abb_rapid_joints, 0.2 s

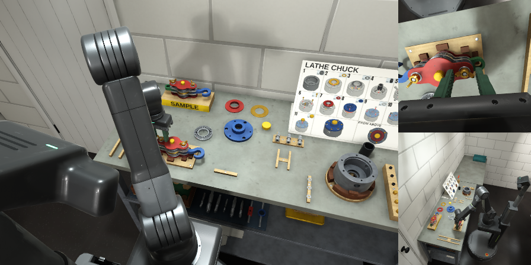R joints -35 33 102 0 45 40, 434 183 95, 0 0 -100, 9 100 0, 40. Torso joints 502. Base. Camera -203 -214 921, 63 23 -75, 28 -96 -7
MoveAbsJ [-35.1,33.1,102.3,-0.1,44.6,40.5], vmax, fine, tool0;
g_MoveTo 39.6;
Set_torso [502.4];
Set_base [0.0,0.0,0.0];

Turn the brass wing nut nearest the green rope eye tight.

MoveAbsJ [-35.1,33.1,102.3,-0.1,44.6,18.0], vmax, fine, tool0;
g_MoveTo 7.6;
Set_base [-0.2,-0.1,0.0];
